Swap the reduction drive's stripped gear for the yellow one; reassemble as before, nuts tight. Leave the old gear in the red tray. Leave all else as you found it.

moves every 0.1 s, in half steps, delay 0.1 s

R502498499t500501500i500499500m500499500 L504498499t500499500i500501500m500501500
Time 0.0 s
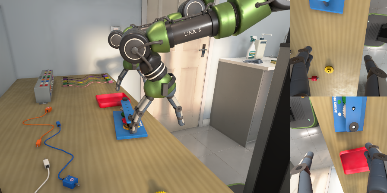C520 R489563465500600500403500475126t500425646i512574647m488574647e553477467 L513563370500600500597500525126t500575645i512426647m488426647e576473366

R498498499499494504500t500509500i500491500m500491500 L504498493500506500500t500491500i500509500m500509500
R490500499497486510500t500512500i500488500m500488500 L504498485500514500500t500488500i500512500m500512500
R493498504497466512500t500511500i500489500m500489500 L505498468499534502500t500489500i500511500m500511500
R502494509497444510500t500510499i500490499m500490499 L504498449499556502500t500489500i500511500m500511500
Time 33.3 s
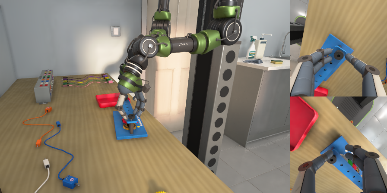C520 R487570452505600499593495463031t500476645i512525647m488524646e526496526 L492569401504600504426505433033t500526645i512476646m488476646e581497443

R487498465
R501498465t500502500
R512498468
R522496473t500505499
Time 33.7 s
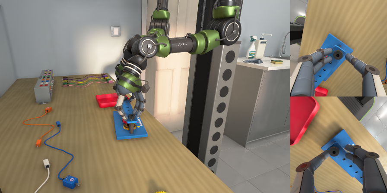C520 R483570446505600498593495463038t500469647i512525647m488524646e524494520 L491569400504600504426505433033t500526645i512476646m488476646e581497443

R531494477t500507499
R539494487t500508498
R547494498t500507499
R546494515t500504499
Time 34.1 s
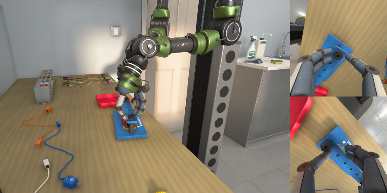C520 R488569442505600498593495464032t500475645i512525647m488524646e524494518 L491569400504600504426505433033t500526645i512476646m488476646e581497443

R538496528t500501500
R520498542t500498500
R500500547
R483504541
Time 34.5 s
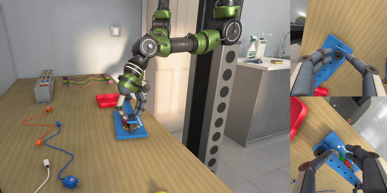C520 R493569445505600498593495464031t500477645i512525647m488524646e526495522 L492569400504600504426505433033t500526645i512476646m488476646e581497443

R470506530
R465506519
R464504507t500498501
R464502497t500496501
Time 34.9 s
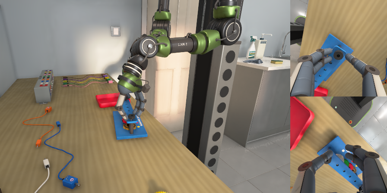C520 R489569451505600498593495463030t500478644i512525647m488524646e526496527 L492569401504600504426505433033t500526645i512476646m488476646e581497443

R468500488500504500500t500496501
R472498485499528502500t500497501 L500500500500508500500
R476496489499554502500 L500500500500518500500
R481496498500578500500t500501500 L502498501500526500500
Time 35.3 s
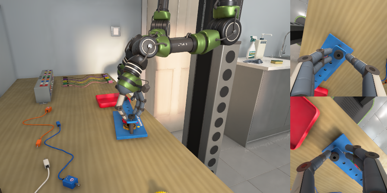C520 R484570450505600498590495457035t500472646i512525647m488524646e524495522 L491569401504600504425505434033t500526645i512476646m488476646e581497443

R481494502500584500500t500502500 L504498502499530502500
R487496505500564500500
L501498503500514500500
hold
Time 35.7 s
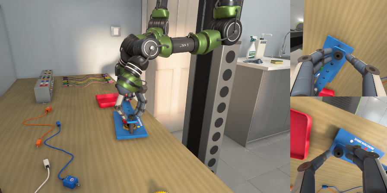C520 R481569449504600496569495427034t500474646i512525647m488524646e522493518 L491569400504600503417505444033t500526645i512476646m488476646e581497444

hold
hold
R502498501
Rt500505499i500496500m500496500 Lt500496500i500503500m500503500
Rt500506499i500495500 L502498501500498500500t500495500i500504500m500504500
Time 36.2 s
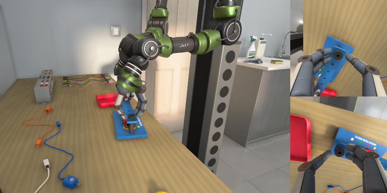C520 R481569450503600496564495423033t500474646i512525647m488524646e521493517 L491569400504600503416505447033t500525645i512476646m488476646e581497444

R501498503500498500500t500506500i500495500m500495500 L501498503500496500500t500495500
R501498503500496500500t500505500i500495500m500495500 Lt500495500i500504500m500504500
R501498503500494500500t500504500i500495500m500495500 L501500503499496502500t500495500i500504500m500504500
Rt500505500i500495500m500495500 L501500503499496502500t500495500i500504500
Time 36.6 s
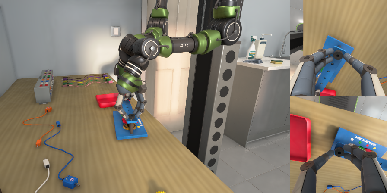C520 R481569450503600496565495424020t500481646i512519647m488518646e521493517 L491569400504600503417505445022t500519645i512480646m488480646e581497444

R502500501500490500500t500501500i500495500m500501500 L504500502500488500500t500501500i500504501m500504501
R499500502500460500500t500503499i500498499m500498499 L502498501500460500500t500501500i500499501m500504501
R497500503500426500500t500509496i500494497m500493497 L501498498501426498500i500499500m500505500
R495500502500394500500t500512495i500492497m500490497 L502498496500396500500t500495499i500503499m500502499
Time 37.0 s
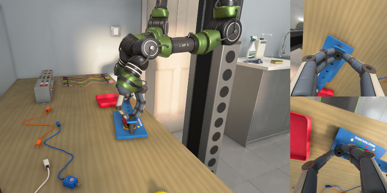C520 R481569450504600497573495432018t500482646i512516647m488518647e522494519 L492569400504600504423505436019t500520646i512482647m488484647e581497443

R494498499499378502500i500492497 L501498494498376499500t500489496i500508497m500505497
R495498497499370502500t500511496i500491497m500490497 L503498495497368501500t500484494i500512496m500510496
R497498497499366502500t500512495i500490496m500489496 L504498495497364501500t500483493i500512496m500512495
R498498495499364502500t500513495i500489496m500487496 L505498498497364501500t500485494m500513495
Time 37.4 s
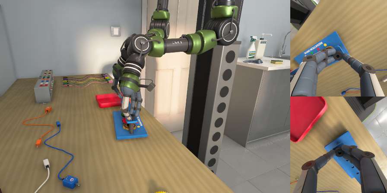C520 R480569449506600499598494480015t500484645i512516646m488517646e524495525 L492569400502600506468506406016t500517645i512484646m488484646e577497441

R500498496497364501500i500488495m500487495 L504498500498364499500
R503498497497366501500 L505498504498366499500m500514495
R505498498497374501500 L502496505499372497500
R503494497497406503500 L502496505499404497500
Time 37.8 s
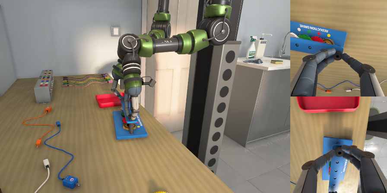C520 R480569449506600504581493558015t500484645i512515646m488517646e527497534 L492569400497600505547506412015t500516645i512484646m488483647e566497438

R503494499497444503500 L501494503501442498500
R502492501 L502492501t500488495i500511496m500512495
R502492501t500512495i500490497m500489496 L502492501t500491497i500508497m500510497
Rt500514494i500489496m500488495
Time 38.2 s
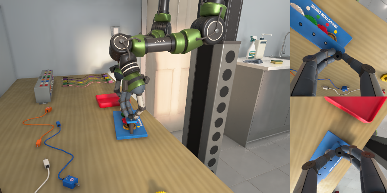C520 R481569448503600504559495581015t500484645i512515646m488516646e528497536 L492569400496600503573505432015t500516645i512484646m488484646e562496437

Rt500511496i500491497m500489497
hold
R501498503 L501498503
Rm500489496
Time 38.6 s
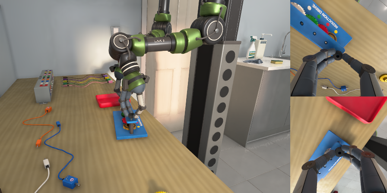C520 R481568448503600504558495581015t500484645i512516646m488517646e528497536 L492568400496600504574505433015t500517645i512484646m488484647e562496437

hold
hold
R499486506500502500500 L503488499499502502500
R498474514500504500500 L506478496499504502500
R490472540500514500500 L515474483500514500500
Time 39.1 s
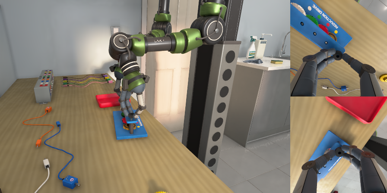C520 R480567449503600504558495581015t500484645i512516646m488516647e528497537 L492568400496600504574505432015t500517645i512484646m488484647e563496437

R481480570500526500500 L525478470500524500500
R471490601500538500500 L538486451500538500500
R464496625500546500500 L549490437498548499500
R461498636500552500500 L558494423498558499500
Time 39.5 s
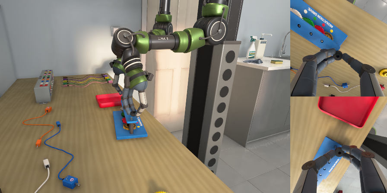C520 R477564459504600503569495572015t500484645i512516646m488516647e533497545 L496565395496600505564506423015t500517645i512484646m488484647e567497438

R461500641502554501500t500514494i500489496m500487495 L562496414497566501500t500490496i500509497m500511496
R460500643502554501500 L566498409498570499500t500488495i500510496m500512495
R459500642502554501500 L570498407497572501500t500486495i500511496m500513495
R459500642502554501500 L571498405497572501500t500486494i500512496
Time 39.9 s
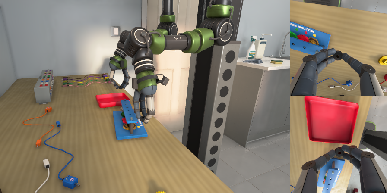C520 R471564481505600502587495550015t500484644i512516646m488516646e541496553 L505564382498600506534506406015t500516645i512485646m488484646e574497441

R458498644502554501500 L570500407497572501500m500513495
R458498644502554501500 L566504409497568501500i500511496
R459500642502554501500 L561512416496562500500
R459504640502552501500 L552528431496550500500
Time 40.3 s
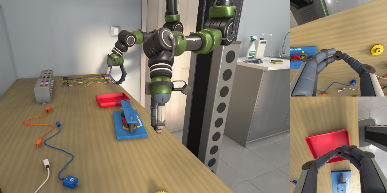C520 R464564503506600500597494523015t500484644i512516646m488516646e550495554 L516565367500600506496506400015t500516645i512485646m488484646e576497443

R463512633502550501500 L539544450498538499500
R468532611502542501500 L526558468498526499500
R477556582502530501500 L516566481498516499500t500488495i500510496m500512495
R485576551502518501500 L509570491t500487495i500511496m500513495
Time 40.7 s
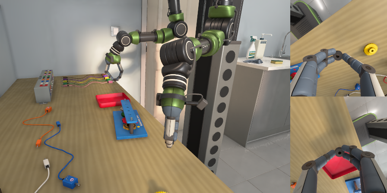C520 R458567522506600499600494497015t500484644i512516646m488516646e553494549 L522572359501600505475506403015t500516645i512485646m488484646e575497441

R495588526 L504568495t500488495i500510496m500512495
R499588513 L503564499t500490496i500508497m500510496
R500582504 L502556501t500491497
R502566501 L501544503m500509497
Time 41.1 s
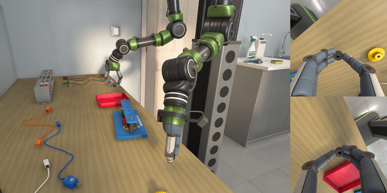C520 R456580527506600499599494491015t500484644i512516646m488516646e549495547 L522582358502600505473505404015t500517645i512485646m488484646e573497439

R502546501 L501532503
R502526501
hold
L502502501
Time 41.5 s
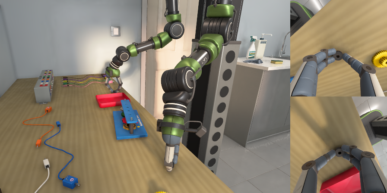C520 R457588527506600499599494491015t500484644i512516646m488516646e547496547 L522588358501600505473505404015t500517645i512485646m488484646e572497437

hold
hold
hold
Rt500513495m500486494
hold
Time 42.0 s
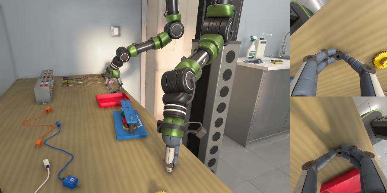C520 R457588527506600499599494491014t500484644i512516646m488516646e547496547 L522588358501600505473505404015t500517645i512485646m488484646e572497437

hold
hold
R502500501500502500500t500507497i500494498m500493497 L502498501t500494498i500504499m500505498
R502500501500504500500t500501500i500499500m500499500 L502498501500498500500t500499500i500501500m500501500
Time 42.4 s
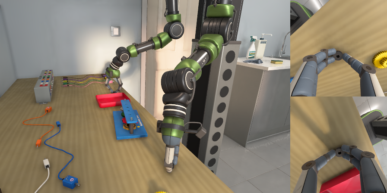C520 R457588527506600499599494491015t500484645i512516646m488516646e547496547 L522588358501600505473505404016t500517645i512485646m488484646e572497437

Rt500499500i500501500m500501500 L502498501500496500500t500501500i500499500m500499500
R502496501500504500500t500498500i500503500m500503500 L502496501t500503500i500497500m500497500
R502482501500500500500t500497500i500504500m500504500 L500492500t500504500i500496500m500496500
R502462501500496500500t500493500i500508500m500507500 L500484500500504500500t500507500i500492500m500492500
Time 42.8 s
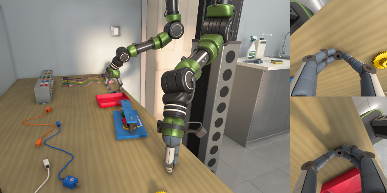C520 R457588527506600499599494489020t500482645i512518646m488519646e547496547 L522588358502600505475505403020t500520645i512483646m488482647e572497437

R502428501t500484500i500515500m500515500 L502478501t500513500i500486500m500487500
R504400495t500485500i500515500m500514500 L503474503
R511388472499496502500 L504464502t500507500
R519396440499494502500t500495500i500505500 L502454501
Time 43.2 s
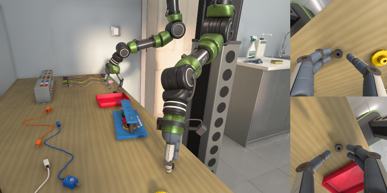C520 R457577526505600499599495491048t500467645i512532646m488532646e551495548 L522585358502600505473505404045t500532646i512470646m488470647e573497439

R528428407500492500500 L500446500
R536460380500490500500 L499442502
R541484365500488500500 L497442507500502500500
R543494359499488502500 L491440514499504502500
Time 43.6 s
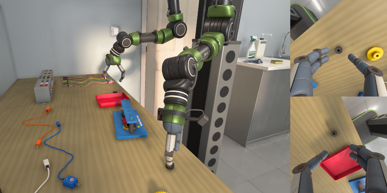C520 R461566512505600500600495496054t500464645i512535646m488535646e549495553 L522577358502600505473505404047t500533646i512468646m488468647e574497441

R545498356499488502500 L488440516499506502500
R545500356499488502500 L485442522499508502500
R544500353497486501500 L479456530500512500500
R545500356497486501500 L470472541497514501500
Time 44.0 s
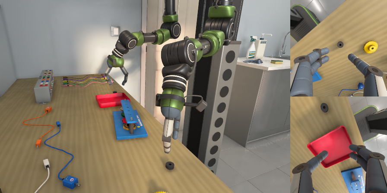C520 R466565492504600501600496501054t500464645i512535646m488535646e542496553 L520569360501600504470504405047t500533646i512468646m488468647e576497443

R545500356498486499500 L463484547497518501500
R545500356500488500500 L460490552497518501500
R545500356500488500500 L461492550497518501500
R545500356499488502500 L464496549497518503500
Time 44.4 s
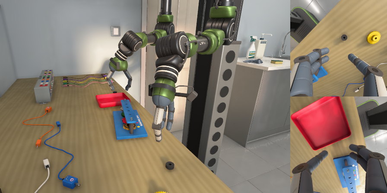C520 R473566470503600501600497509054t500464645i512535646m488535646e532497544 L515565366501600503462503407047t500533646i512468646m488468647e578497445

R545500356497486501500 L466498546497518503500
R545498356497486501500 L469498543498516504500
R543498359497488501500 L472498536499514502500
R542498367498488499500 L478498527499510502500
